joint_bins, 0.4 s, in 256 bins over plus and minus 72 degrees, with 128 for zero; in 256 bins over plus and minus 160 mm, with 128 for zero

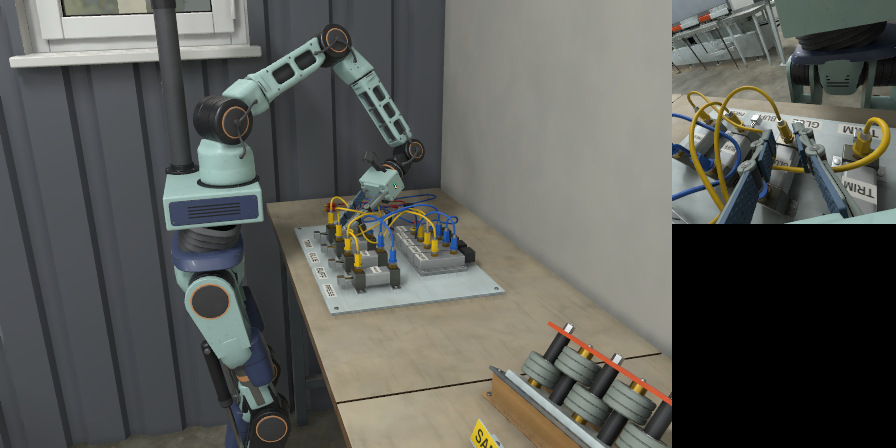R joints -31 61 -25 97 -1 82 158, 315 -26 937, -74 -47 -49, -51 86 -4, 28. Torso joints 438. Base. Camera -7 -1468 1454, 19 92 -33, 98 -21 -3

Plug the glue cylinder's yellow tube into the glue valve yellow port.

128 124 130 111 127 145 128 52 129 128 128 128
